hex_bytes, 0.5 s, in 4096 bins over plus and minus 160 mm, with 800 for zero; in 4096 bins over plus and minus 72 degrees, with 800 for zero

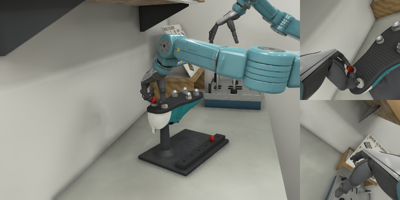R 335 116 1321, 0 100 0, -88 0 48, 96, tips 15 -12 123, 21 106 124, 4 106 125. L -1 275 893, 0 100 -1, 72 -1 -70, 13, tips 17 -27 107, 18 -66 107, 6 -44 66. Base. Camera 470, -1 28 96, 100 5 0

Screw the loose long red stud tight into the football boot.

80080080080080080000080080080080080080080080080080681A8078028061BDDFB8067D9801808827807800801843800800800
